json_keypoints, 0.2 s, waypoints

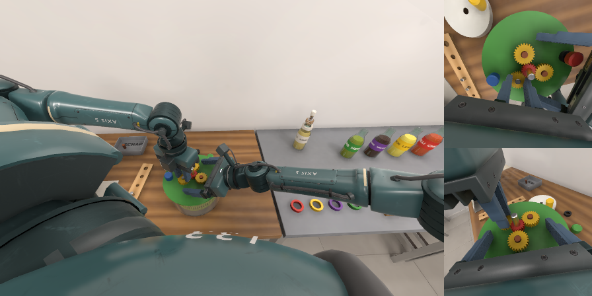R 304 284 971, -19 87 -46, 98 22 1, 110. L 274 312 985, 1 -1 -100, 11 -99 1, 24. Base. Head 34 46. Camera 96 45 1412, 58 39 -72, 56 -83 0
{"right": {"points": [327.2, 179.9, 1026.1, 240.9, 269.9, 970.6, 367.8, 298.5, 971.9]}, "left": {"points": [272.8, 312.8, 1105.2, 276.7, 290.0, 985.4, 271.7, 334.0, 985.0]}, "base": [0.0, 0.0, 0.000], "head": [0.600, 0.799]}

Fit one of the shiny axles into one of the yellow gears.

{"right": {"points": [326.6, 180.3, 1027.8, 240.6, 270.2, 971.9, 367.4, 298.8, 973.8]}, "left": {"points": [272.8, 312.8, 1106.2, 276.7, 289.9, 986.4, 271.7, 334.1, 986.0]}, "base": [0.0, 0.1, 0.000]}
